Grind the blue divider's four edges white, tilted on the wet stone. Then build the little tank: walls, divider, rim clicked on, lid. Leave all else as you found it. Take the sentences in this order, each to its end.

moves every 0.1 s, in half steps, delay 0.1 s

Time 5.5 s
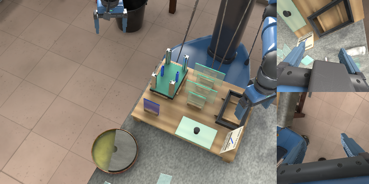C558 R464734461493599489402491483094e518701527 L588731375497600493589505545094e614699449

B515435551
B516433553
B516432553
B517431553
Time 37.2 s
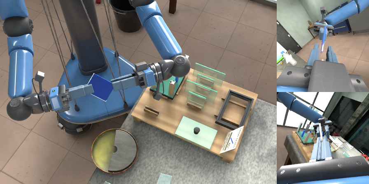C558 R460713385595500531524436427003e391705445 L479716389405502468477564573024e502705480

R506514488496506507500 L533514510510488476500
R513528475495514511500 L516516504513484471500
R517540464492520516500 L513516502512484468500
R520548456490524520500 L513516505512484468500
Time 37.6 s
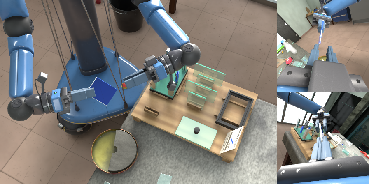C558 R462718381597507524523435427003e391705445 L486719391411523460482562576024e500707486

R523552456491524522500 L514516503513484471500
R521552455490524524500 L514516503513484471500
R520550452490526524500 L515518506513484471500
R519550454491526522500 L515516506513484471500
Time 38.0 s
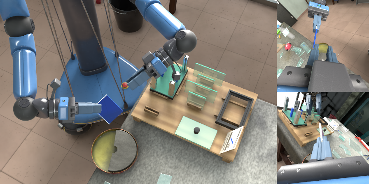C558 R467729371597525505521433429003e393705445 L489723392425546453486558580024e497708490

R518550455489526521500 L515514506514484469500
R519550454489526521500 L517514506512484468500
R519550454491526522500 L517514506511484470500
R518548455491524522500 L517516506513484471500
